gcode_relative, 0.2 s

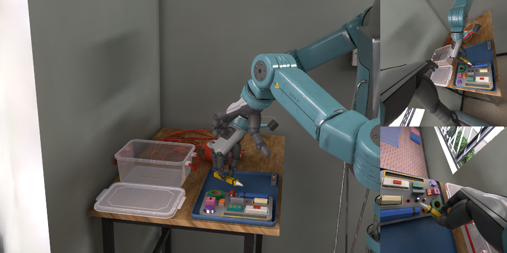R 462 3 63, -2 -6 -100, 71 70 -6, 2, tips 15 34 124, 18 57 126, 6 45 64. L 405 216 225, 0 0 -100, -71 71 0, 96, tips 15 36 106, 21 -129 107, 4 -130 108. Base. Camera 320 1250 598, 18 -94 -30, -98 -20 1

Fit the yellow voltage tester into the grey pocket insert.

T1 G91 G1 X-11.4 Y26.0 Z-0.4 A-0.8 B1.0 C7.6 S0.0
T1 M100 (thumb) 1.5 -0.2 -0.5
